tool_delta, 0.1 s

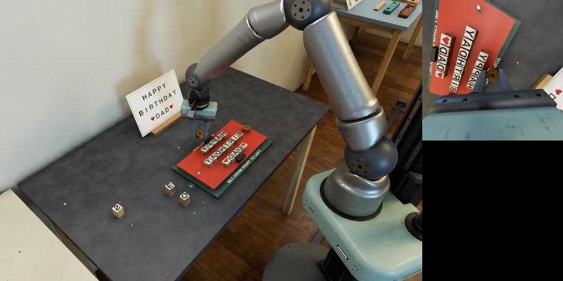R -38 709 812, 0 100 0, -99 0 15, 27. Base. Camera 786, 0 68 74, 100 0 0

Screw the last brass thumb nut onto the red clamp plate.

R537496500500501451473 B500500500
